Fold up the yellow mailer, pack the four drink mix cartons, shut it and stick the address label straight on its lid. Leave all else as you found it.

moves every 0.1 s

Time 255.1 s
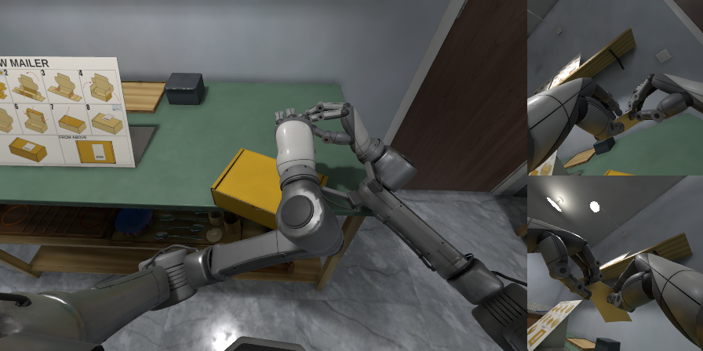C549 R525588366406515530494404529000t517544634i520555636m506553634r489549630e610621271 L518586356501556583514582445011t516463634i525436635m507436636r488433631e451632294

Rt501524490i500480491m499494497 Li500505500m500506500r500504500
Rt501524490i496484493r500496498 Lt501496500i500506500m500506500r500504500
Rt502525489 Lt501496500i500506500m500506500r500504500
Rt502525489 Lt500499499i500502499m500501499r500505500
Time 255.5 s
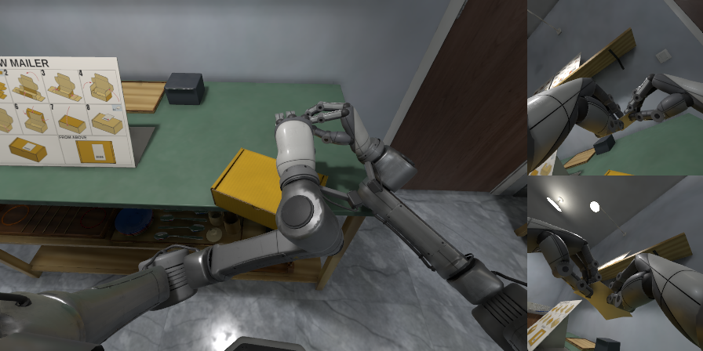C549 R525588366406515530494404529000t517543634i526554636m506553635r488552632e610621271 L518586356502556583514582445001t517459635i525441637m507442636r488438631e451632294

Rt502525489i496486494 Lt501485494i498509496m499504497r500507500
Rt502526489 Lt503471487i497516492m499507495r500507500
R499499499t502526489 Lt504464481i496522489m499511494
Rt502526489i495487494m500494497r501494497 Lt504468483
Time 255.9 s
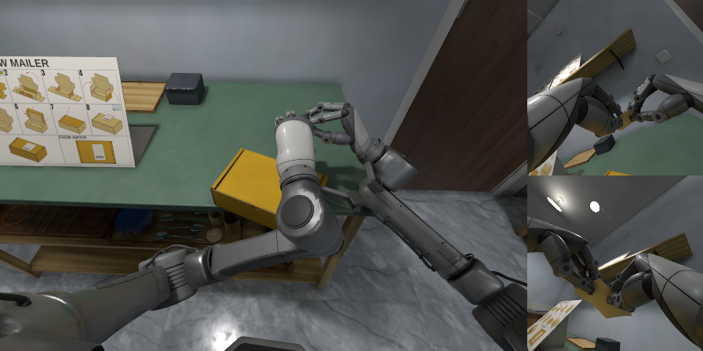C549 R525588366406515530494404528000t517542634i526553635m506554635r488553632e610621271 L518586356501556583514582445000t518454633i525442636m506442635r488446631e451632294

Rt502526489i495488495 Lt503469484i495522489m499512494r500501500
Rt502526489i496487494 Lt503470484i497523488
Rt502526489i497486494 Lt503470484m500512494
Rt502526489 Lt502470484
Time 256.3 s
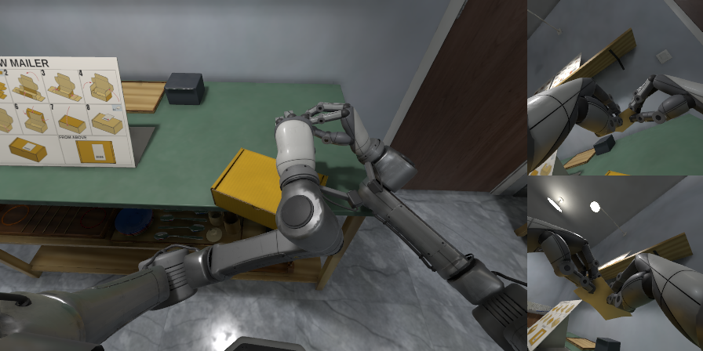C549 R525588366406515530493404528000t517542634i524553635m506553635r489553632e611621271 L518586356502555583515582445000t518453633i524442635m505443635r488447631e451631294

Rt502526489 Lt502470484
Rt501526489i500484493 Lt502470484
Rt501526489i501483492 Lt502470484
Rt501526489i500484493 Lt502471484
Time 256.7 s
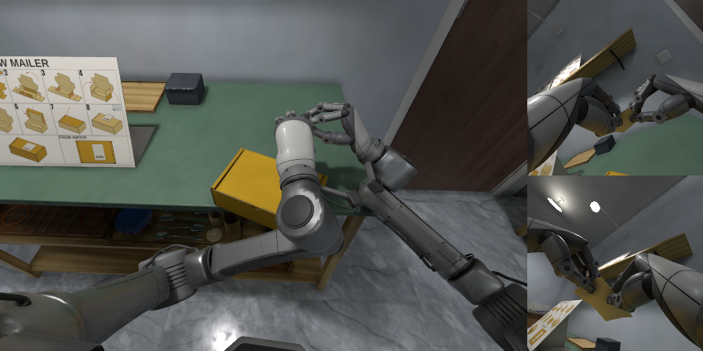C549 R525588366406515530493404528000t517542635i523553635m506553635r489552632e611621271 L518586356501555583515582445000t518453633i524442635m506443635r488447631e451631294

Rt501520492i499488495m500496498r500496498 Lt502471484
Rt500507498i499497499m500499499r500499499 Lt501471484
Rt500501500i498501500m500501500r500500499 Lt501471484
Rt500500499i499501500r500500499 Lt501471484
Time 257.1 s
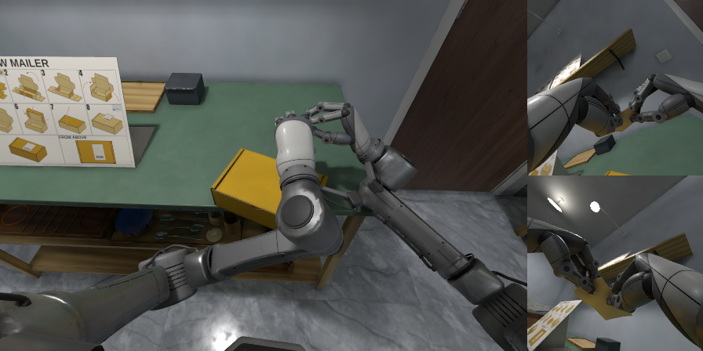C549 R525588366406515530493404528000t517540635i523552635m506554635r489554632e611621271 L518586356501555583515582445000t518453632i524442635m506443635r488447631e451632294

R499499499t500500499i500502500m500501500r500500499 Lt501471485
Ri500504501m500502500 Lt501471485i496523488
Rt500500499i500511502m500504500r500502500 Lt501472485
R499499500t500497499i499515500m500508500r500509501 Lt500472485
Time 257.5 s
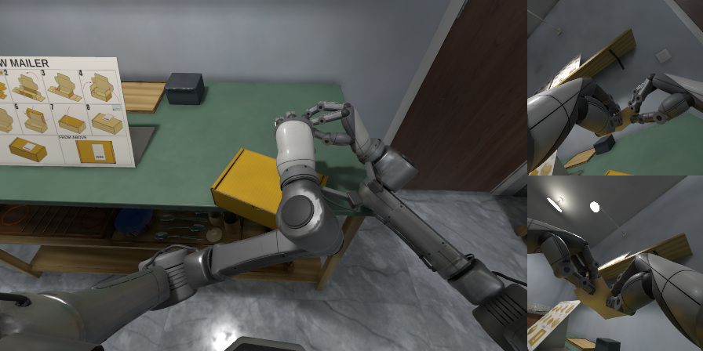C549 R525588366406515530494404528000t516537635i522551634m506555635r489555631e611621271 L518586356501556583514582445000t518453632i525442635m506443635r488447631e451632294

Rt499493499i500513499m500511500r500515500 Lt500472485
Rt498489500i501512500m500512501r500510499 Lt500472485
Rt498485500i502513501m500512501r500512499 Lt500472485
Rt497483500i502513501m500511501r500511500 Lt500472485
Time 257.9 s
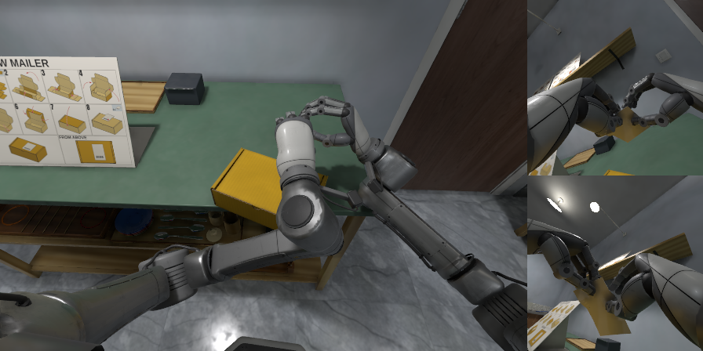C549 R525587366406515529494404528025t515529634i523569636m506570635r489569631e611621271 L518587356501556583514582445000t518453632i525442635m506443635r488447631e451632294

Rt498485499 Lt500472485
Rt498487500 Lt500472485
Rt498489500i501501500 Lt499472485
R503500501 Lt499472485
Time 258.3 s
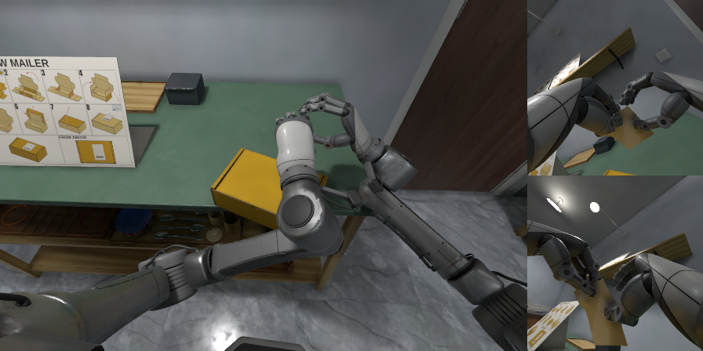C549 R525587366406515529494404529041t514521633i524578636m506577636r489578631e611621271 L518587356501556583514582444000t518453632i525442635m506443635r488447631e451632294

R507498501 Lt499472486
R511497502t499493501 Lt499472486m499513493
R514498502 Lt499473486
R519499503 Lt499472486
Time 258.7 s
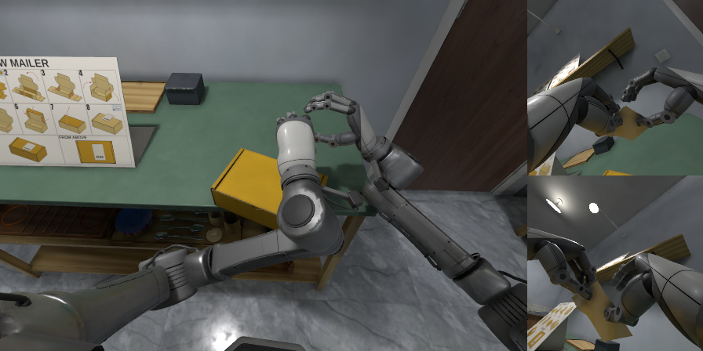C549 R528586366405515529494404529042t513519633i525578636m506577636r489578631e613619271 L518587357502556583514582444000t518453633i525443635m506443635r488447631e451632294

R525499503t499495501 Lt499472485
R533499503t499495501 Lt504468482i496520490m500511494
R538499503 Lt504468482
R531501505 Lt504468482
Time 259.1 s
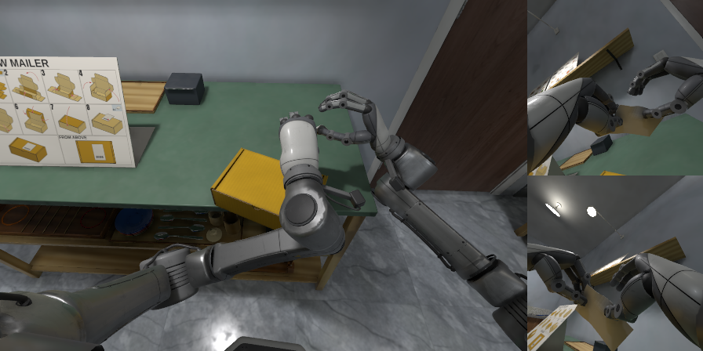C549 R536585365405513528495404529039t514522635i525578636m506577636r489578631e617617269 L520587357503556583514582444000t518453633i524442635m506443636r488447631e452631294

R522502506t499493500 Lt504469483i496521490
Lt504469482
Lt504469482
R512501504t499493499 Lt504470482
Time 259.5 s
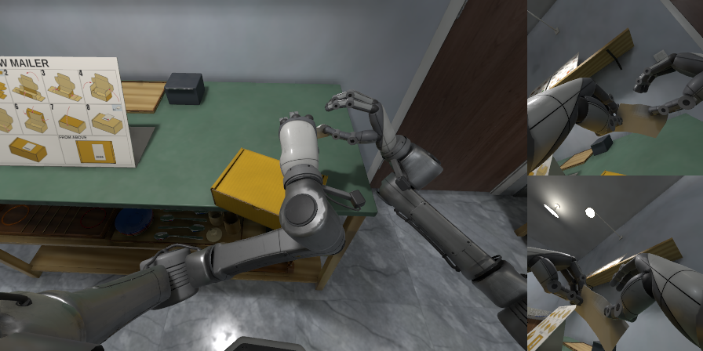C549 R539585366405512528496404529039t514522635i525578636m506577636r489578631e618617268 L520587357503556583514582444000t518452632i526441636m506442636r488447631e452631294

R507500502t499492499 Lt503470483
R501500499 Lt503470483
R496501496 Lt503471483
R490501492t500502500 Lt503471483
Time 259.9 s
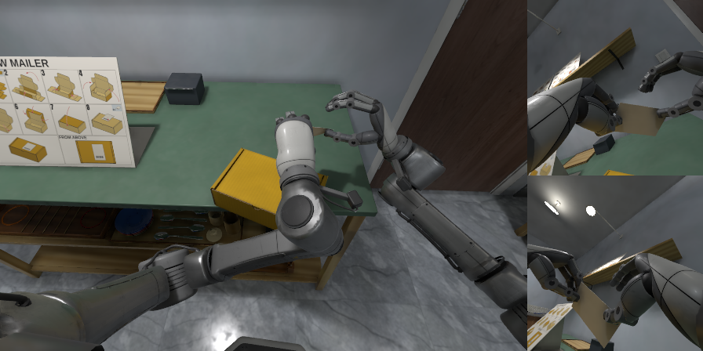C549 R538585366406514530495404529046t513515634i525578636m506577636r489578631e618616267 L518586356502556583514582445000t518451632i526441636m506442636r488447631e451632294

R490504491t501507500 Lt503471483
R493507491t501508500 Lt503471483
R496508492t501506500 Lt503471483
R497508493 Lt503471483
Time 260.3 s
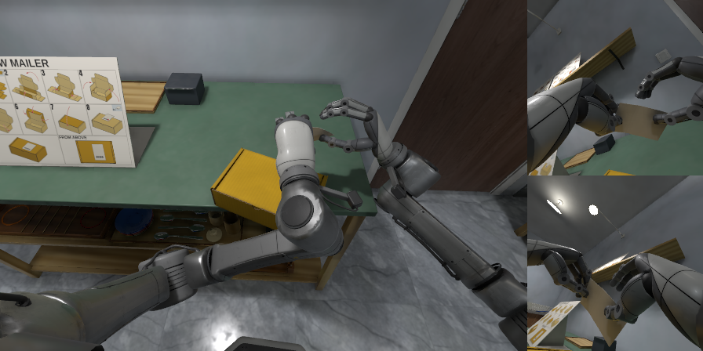C549 R536588362406515530494404529039t514522634i525578636m506577636r489578631e618619265 L518586356502556583514582445000t518451632i526441636m506442636r488447631e451632294

R498504495 Lt503471483
Lt503471483
Lt503471483
Lt503471483
R500499499t500499500i500501500m500502500r500501500 L498499500t503471483
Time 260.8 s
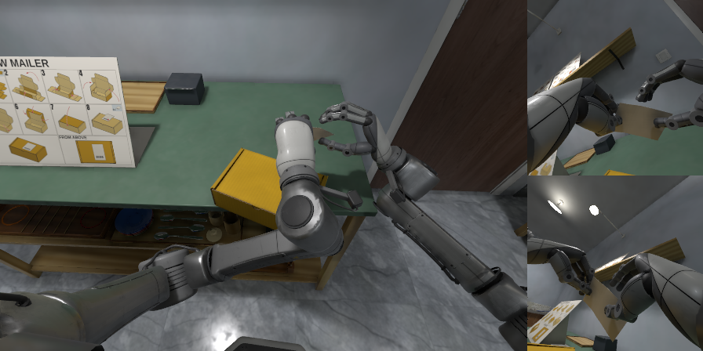C549 R536589361406515530494404528038t514524634i525578636m506577636r489578631e617619264 L518586356502556583514582445000t518451632i526441636m506442636r488447631e451632294

R506500496t499495500i500505500m500505500r500505500 L493497500t503471483
R513500493t499492500i500508500m500508500r500508500 L486495502t503471483
R522499489t498490500i500510500m500510500r500510500 L473496508501500504500t503471483
R526499485500499498500t498489500i500511500m500511500r500511500 L461498513503501509500t503471484e457496508
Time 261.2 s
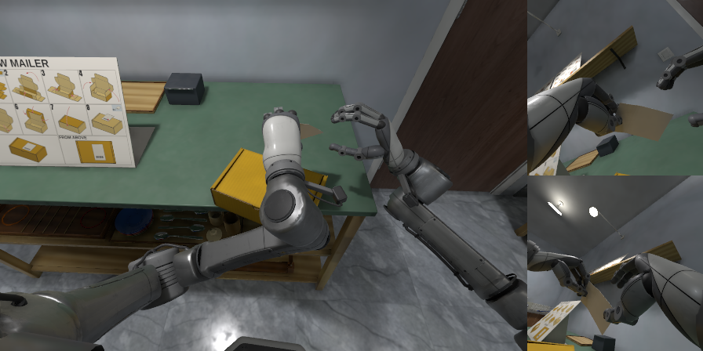C549 R543589358406515530493404529056t513515634i525587636m506587636r489588631e621618260 L509585359499555584511583445000t518451632i526441636m506442636r488447631e446632294

R511504471499498489500t498489500i500511500m500511500r500511500 L455499516503501512500t503471484e446493509
R493509457499497479500t498489500i500511500m500511500r500511500 L454499517503500512500t503471484e446490506
R483512450497496475500t498489499i500510499m500511499r500511500 L454498516503500512500t503471483e446488503
R479515450496495475500t498489499i500510499m500511499r500511500 L455498516503501511500t503471483e444486500
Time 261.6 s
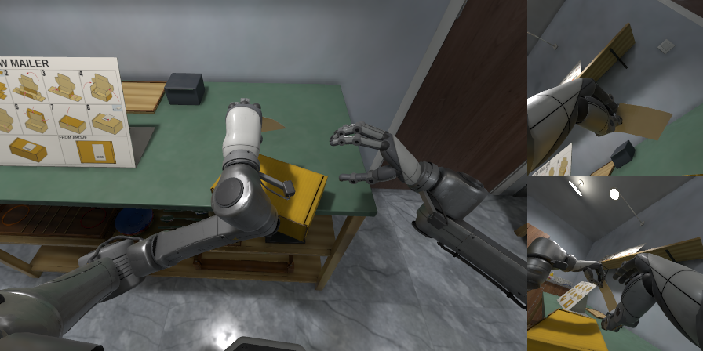C549 R541595340413543525465412531084t510501634i525601635m506601635r489602632e636606250 L490585366491550586495586449000t518451632i526441636m506442636r488447631e423628297

R476518453495493476500t498489500i500510500m500511500r500510500 L455499517503501511500t503471483e444483498
R473520456494492476500t499491499i500508500m500510500r500509500 L455499518503501512500t503471484e444480495
R470523459493492476500i500505500 L455499517504500512500t503471484e446477492
R467523463493492476500 L456499516503500511500t503471484e448474490
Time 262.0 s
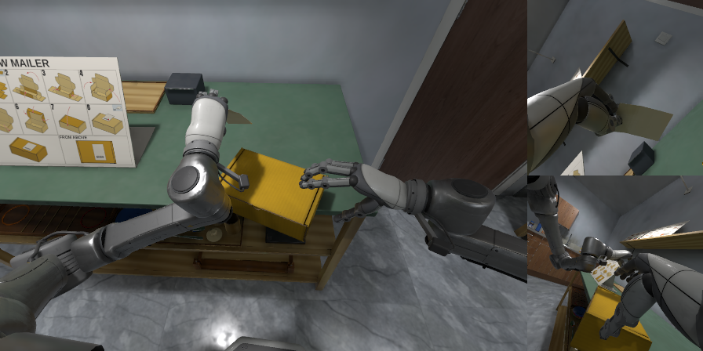C549 R530606322432572512434432533104t509491633i525612635m506613635r489613632e647585254 L471584374483544588479586453000t518451632i526441636m506442636r488447631e399619295

R469521472495493479500t500499500 L460499514502501509500t503471484e456476489
R471519479496494481500 L466499512502501508500t503471483e463478489
R471518483497494483500 L470500511503501508500t503471483e469479490
R470516489498495483500 L471499510503500508500t503471483e472479490
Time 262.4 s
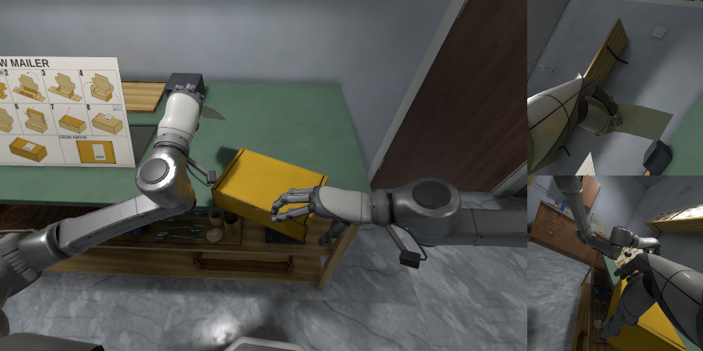C549 R518616313452588503417454530104t509490633i525610636m506613635r489613632e644562278 L456584380479539590467584456000t518451632i526441636m506442636r488447631e382609290

R469515494499496483500 L472499510502500507500t503471484
R469515497500496483500 L473499510501501507500t503471484
R464516503501498481500 L481499506501501505500t503471484
R458518510504499478500 L491498501t503471484
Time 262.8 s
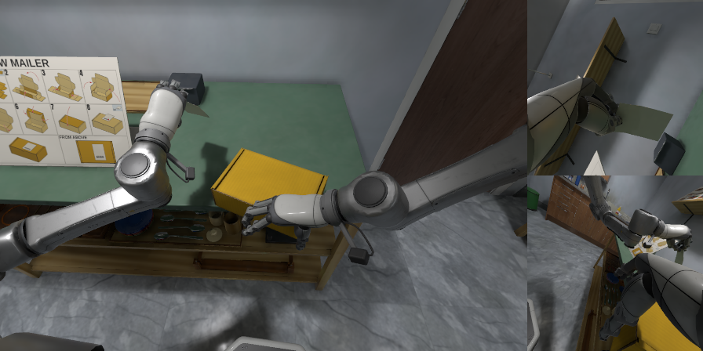C549 R504624313476597501406477527104t509490633i525610636m506613635r489613632e618538310 L447584383477535591460582458000t518451632i526441636m506442636r488447631e373602286

R461516514506500479500 Lt503471484
R468511514506501483500 Lt503471484
R483505513504501490500 Lt503471484
R497501512502501496500 Lt503471484
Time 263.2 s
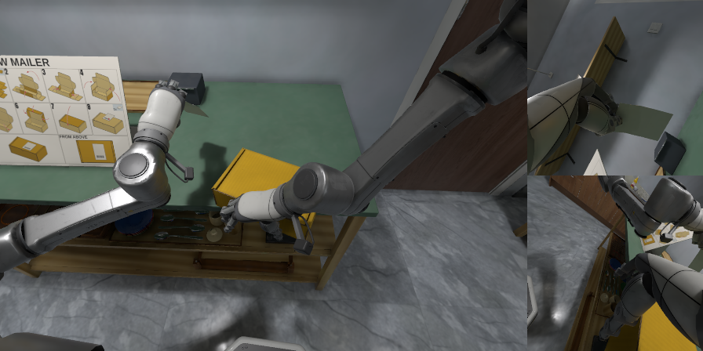C549 R495628320497600507404495527104t509490633i525610636m506613635r489613632e583519324 L447584383477535591460582458000t518451632i526441636m506442636r488447631e374601285

R504499510 Lt503471484
R505499509 Lt503471484
R504499509 Lt503471484
R505499510 Lt503471484
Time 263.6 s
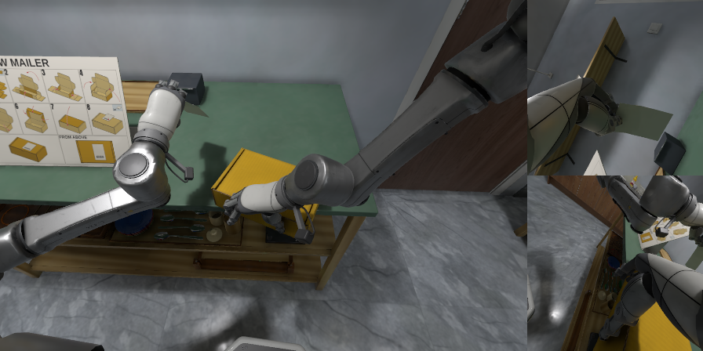C549 R496628324497600508404495527104t509490633i525610636m506613635r489613632e584519323 L447584383477535591460582458000t518451632i526441636m506442636r488447631e373601285

R507499513500499500500 L501499499t503471484
R510499518 Lt503471484
R512499521 Lt503471484
R513499524501499501500 Lt503471484
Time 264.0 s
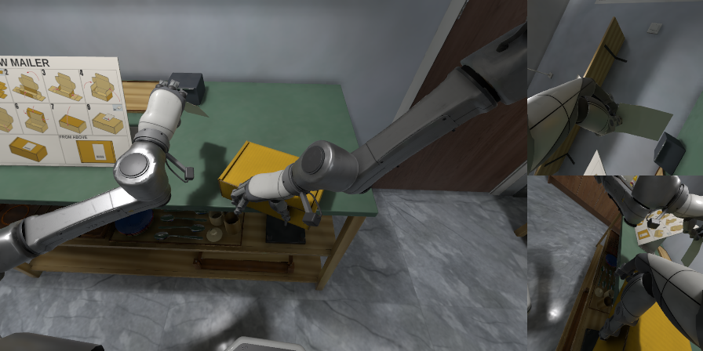C549 R500628332497600508404495526104t509490633i525610636m506613635r489613632e589520322 L447584383477535591460582458000t518451632i526441636m506442636r488447631e373601285

R513499525t500499500 Lt503471484
R513499524500499500500 Lt503471484
R512499523 Lt503471484
R511499523 Lt503471484
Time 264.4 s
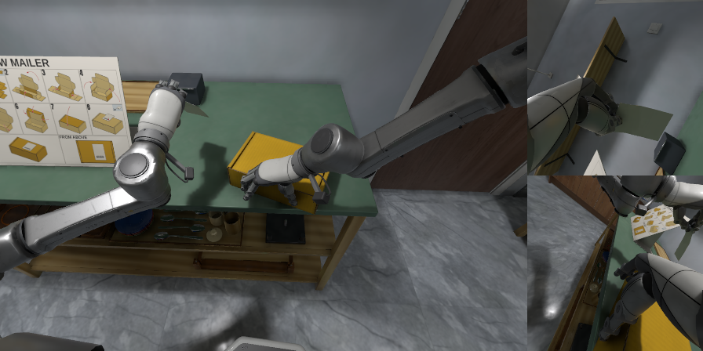C549 R505628343497600508403495524104t509490633i525610636m506613635r489613632e595523320 L447584383477535591460582458000t518451632i526441636m506442636r488447631e373601285

R510499519500499500500r499501499 Lt503471484
R508499515 Lt503471484
R506499511 Lt503471484
R505499507 Lt503471484
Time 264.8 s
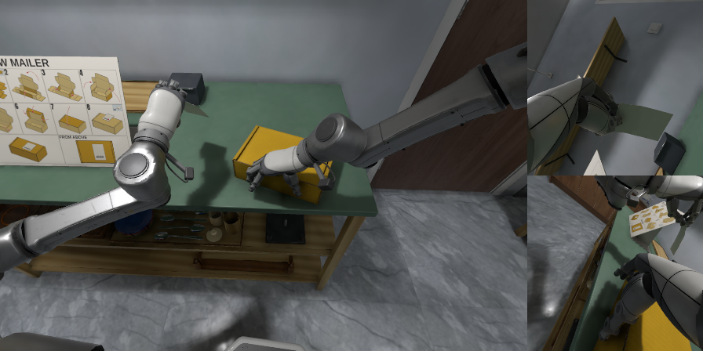C549 R508628349497600507403495523104t509490633i525610636m506613635r489614631e598525319 L447584383477535591460582458000t518451632i526441636m506442636r488447631e373601285

R501498496r499500500 Lt503471484
R496496484 Lt503471484
R495496482r500499501 Lt503471484
Lt503471484
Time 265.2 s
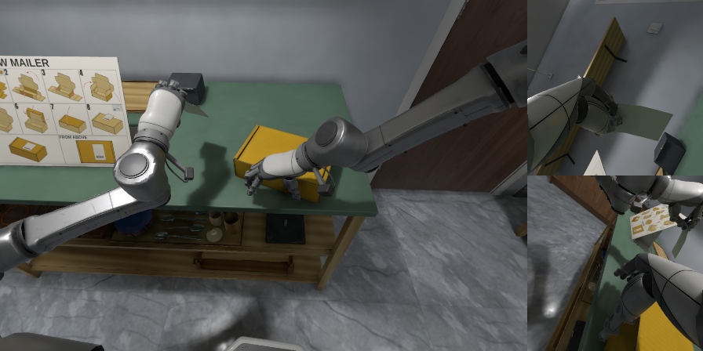C549 R507627345497600508403495524104t509489633i525610636m506613635r488613631e598523319 L447584383477535591460582458000t518451632i526441636m506442636r488447631e373601285

Lt502471484
Rr501500500 Lt502471484
Lt502471484
Lt502471484
Lt502471484
R501499499 L502498498t502471484
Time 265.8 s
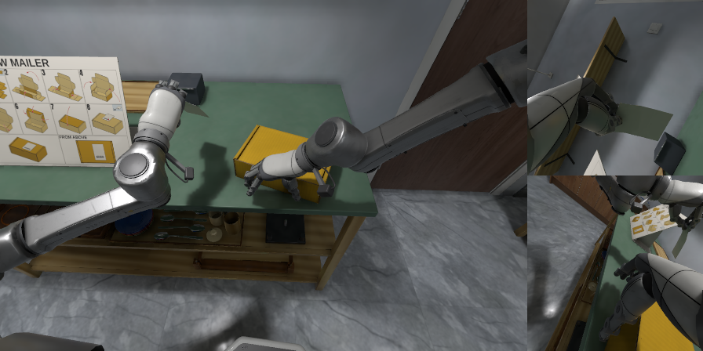C549 R507627345497600508403495524104t509489633i525610636m506613635r489613631e597523319 L447584383477535591460582458000t518451632i526441636m506442636r488447631e373601285

Lt502471484
Lt502471484
R501499499 Lt502471484
Lt502471484
R502494498501500502500t501505501i499500500m500497500r500498500 Lt502471484
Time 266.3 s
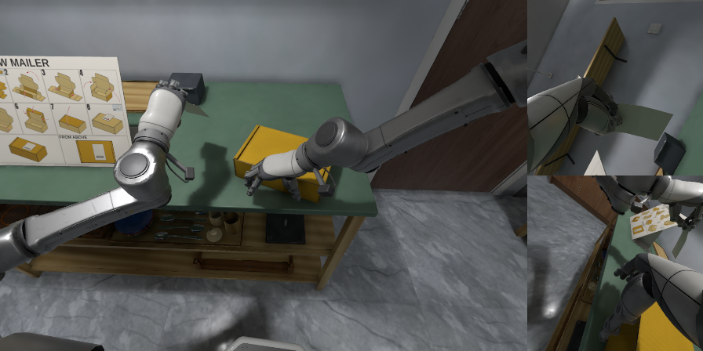C549 R507627345497600508403495524104t509489633i525610636m506613635r489613631e597523319 L448584383477535591460582458000t518451632i526441636m506442636r488447631e373602285

R504480494501499506500t501508501i500496500m500494500r500494500 Lt502471484
R509466491501499511500t502510501i500493500m500491500r500491500 L508499498t502471484
R518456496500499517500t502510500i500492499m500490500r500490500 L528501495t502471484e522514516
R528458505497499520500t502510500m500489500r500490500 L548503492t502471484e538523525
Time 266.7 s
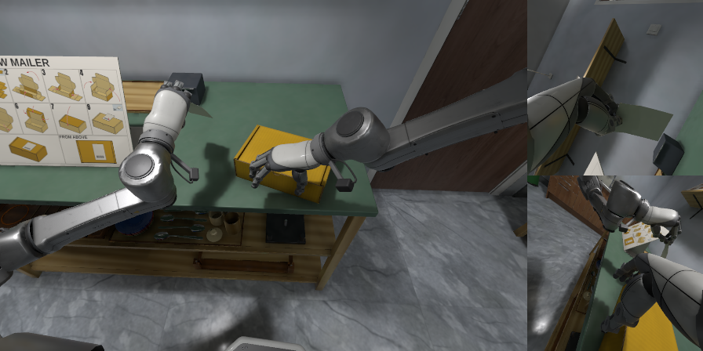C549 R509617343486599509404484522089t510499634i525603637m506605635r489606631e614526311 L450584383477535591460582458000t518451632i526441636m506442636r488447631e377604288

R538468519494499518500t502510500i500495499m500489500r500489500 L557504492t502471484e547527528
R543480529492500514500t502510500i500493500m500489500r500489500e536538472 L556504492t502471484e550525525
R543490533490501507500t502510500i500490500m500489500r500489500e517522485 L553504492t502471484e551522522
R542496535490502500500t502510500i500489500m500489500r500489500e502502498 L553503491t502471484e553518520
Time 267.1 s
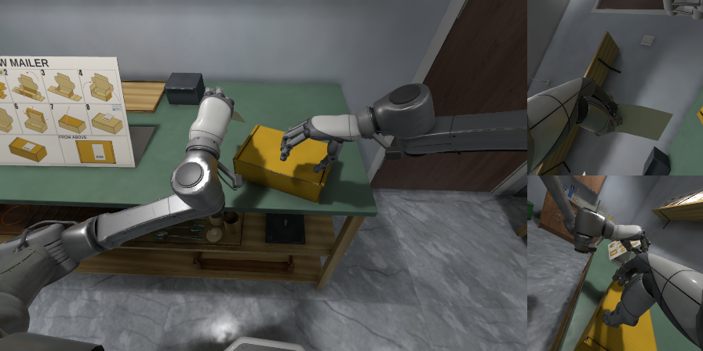C549 R526604353463593499410465525062t512513634i525594635m506590635r489590631e630539299 L475586379476535591460582458000t518451632i526441636m506442636r488447631e397615298

R540499535490503492500t502510500i500489500m500489500r500489500 L554504491t502471484e553516517
R540499533491503484500t501509500i500489500m500489500r500489500 L554504491500500499500t502471484e553513515
R538496529492504475500t501507500i500489500m500495500r500495500 L553504491t502471484e553510513
R534493525493505470500t500502500i500495500m500496500r500496500 L550504491t502471484e549507509
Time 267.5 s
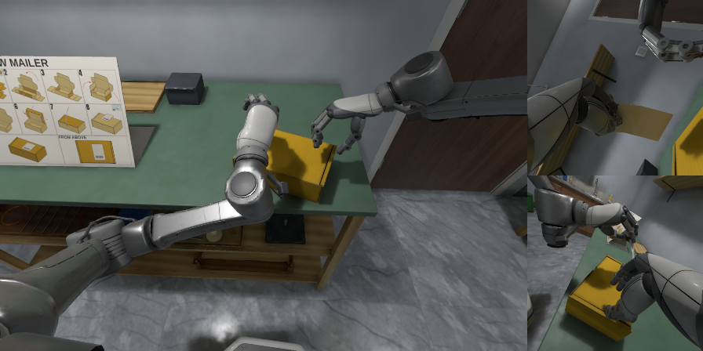C550 R544605367483598487406488533038t514524634i525579635m506577635r489577631e623526303 L499588376476535591461582458000t518451632i526441636m506442636r488447631e420621305

R525491517495505470500t500502500i500495500 L542505491t502471484e541505505
R517491509498504475500t500503500i500498500m500498500 L534506491t502471484e533504502
R508494504500502485500t500499500i501500500m501500500 L529506490t502471484e527503500
Rt500500499i501500500 L523506491t502471484
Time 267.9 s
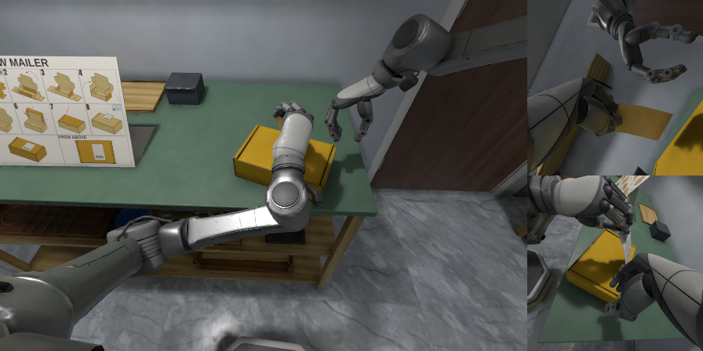C549 R554602372514597482410520538033t515526634i525576635m506575635r489576631e610510308 L515591372476535591461582458000t518451632i526441636m506442636r488447631e436623306

Rt500500499i500499500 L513504495t502471484
Rt500501500 Lt502471484
Rm499499500 Lt502471484
Lt502471484
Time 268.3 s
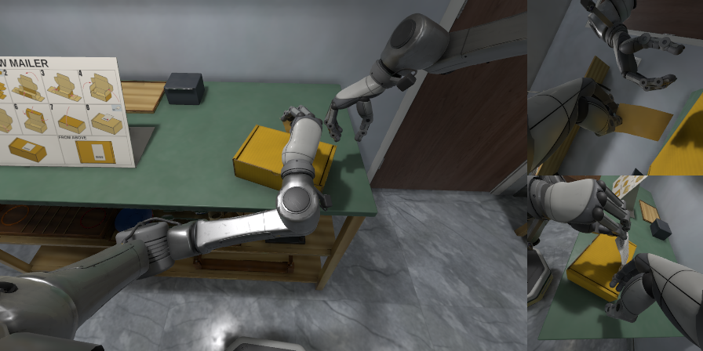C549 R553602372515597482410521538033t515526634i525575635m507575635r489576631e609510308 L519592371477535591461582458000t518451632i526441636m506442636r488447631e439624305

Lt502471484
L499499499t502471484
L498500500t502471484m500513493
L497500500t502471484
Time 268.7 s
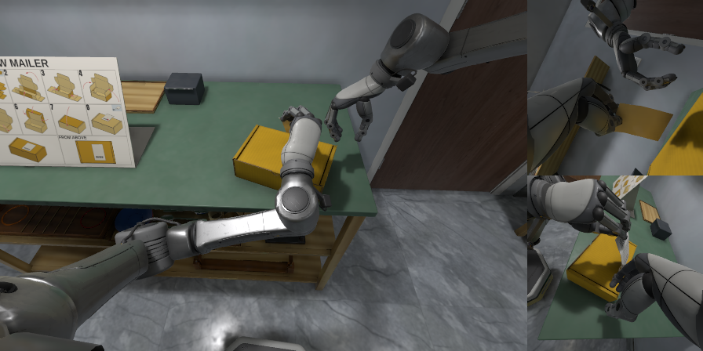C549 R553602372515597482410521538032t515526634i525575635m506575635r489576631e609510308 L518592371477535591461582458000t518451632i526441636m507442636r488447631e438624305

Lt502471484
Lt502471484
R499499499 Lt502471484i495521490
Lt502471484
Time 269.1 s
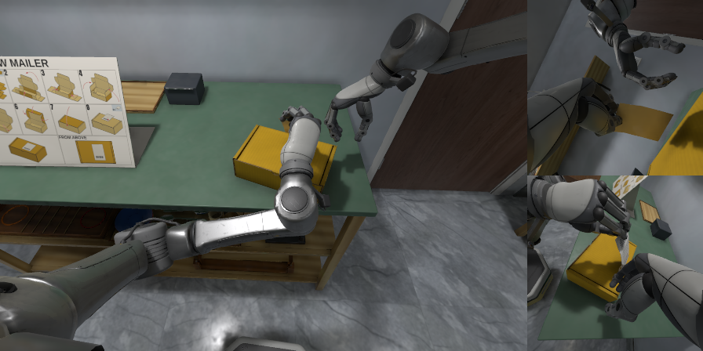C549 R553602372515597482410521538032t515526634i525575635m506575635r489576631e609510308 L518592371477535591461582458000t518451632i525441636m508442636r488447631e438624305

L499504499500499500500t502471484
L499512498t502471484
L498516494500499500500t502471484
L495516489t502471484
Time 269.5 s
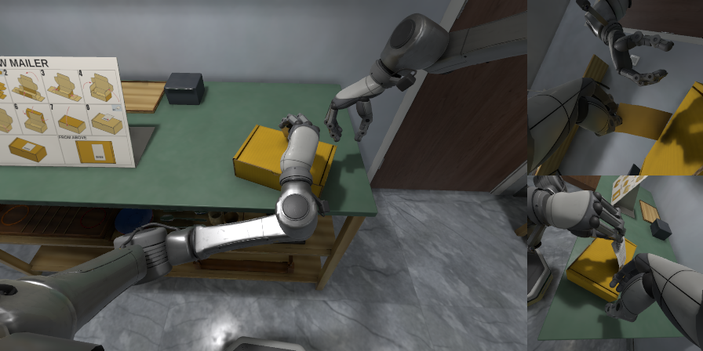C549 R553602372515597482410521538032t515526634i525575635m506575635r489576631e609510308 L518598370475535590461582457000t518451632i525441636m508442636r488447631e438625303

L494516487t502471484
L494515487t503471484e492505492
L494515488t503471484e493505493
L495516489t503471484e493505492
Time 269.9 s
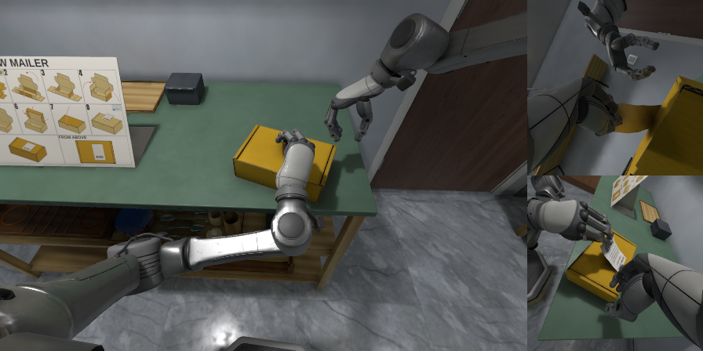C549 R553602372515597482410521538032t515526634i525575635m506575635r489576631e609510308 L516604365476535590461582458000t518451632i525441636m508442636r488447631e434628299

L495517490t503471484m497513492e494505491
L496518491t503471484e495505491
L497513494t503471484e497503494
Lt503471484m499513493e499501498
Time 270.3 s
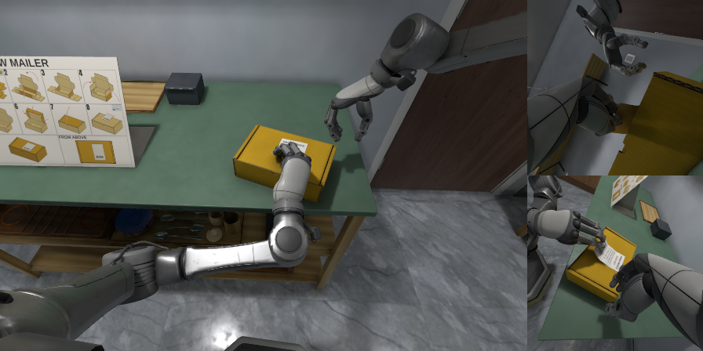C549 R553602372515597482410521538032t515526634i525575635m506575635r489576631e609510308 L514611362475535590461582458000t518451632i525441636m506442636r488447631e432630295

Lt503471484
R499499499 Lt503471484m500512494
Lt503471484
L499498500t503471484
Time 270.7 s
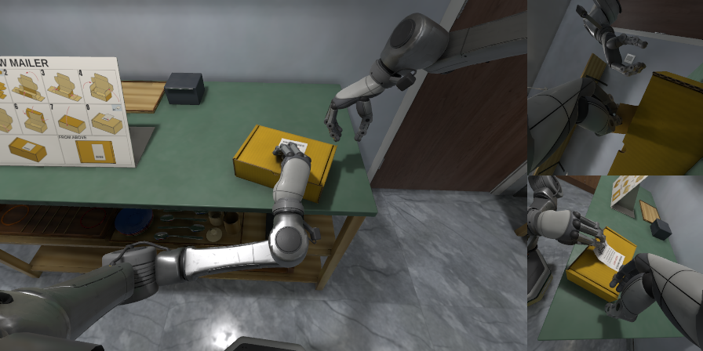C549 R553602372515597482410521538032t515526634i525575635m506575635r489576631e609510308 L514611362475535590461582457000t518451632i525441636m506442636r488447631e432630295

L499496500500502500500t502472484m500512493
L499496500500503500500t502472484
L499497501500504500500t502472484
L499499501500505500500t502472484
